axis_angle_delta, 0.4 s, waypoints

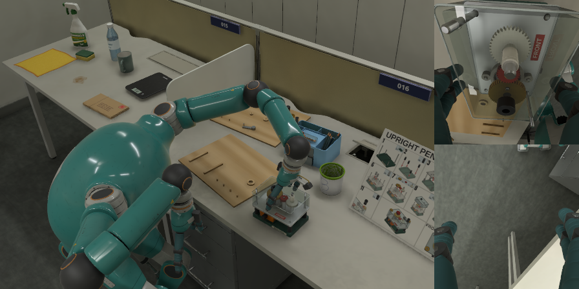R 343 -265 225, 0 0 -100, 0 100 0, 126, tips 0 -75 146, 12 74 147, -12 74 147. L 526 108 104, -22 13 -97, -45 -89 -1, 111, tips 0 66 145, 12 -63 147, -12 -63 147. Base. Camera 731 -1062 1196, -27 76 -59, 96 28 -7

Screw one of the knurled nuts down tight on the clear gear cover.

left position: 0.0 0.0 0.0; rotation: 0.85 -0.48 -0.24 0.1; gripper: 12.3; thumb: 0.0 0.5 0.0; index: 0.0 -0.7 0.0; middle: 0.0 -0.6 0.0
base: 0.0 0.0 0.0
